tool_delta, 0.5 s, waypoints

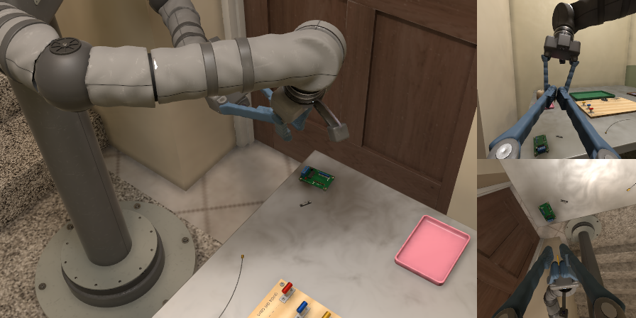R 37 756 790, -12 91 39, -75 18 -64, 15. L 12 740 814, 61 -21 -76, -74 17 -65, 1. Camera 917, -5 72 69, 100 7 0

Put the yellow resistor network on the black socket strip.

R496500503499499500485 L500500500500500500499
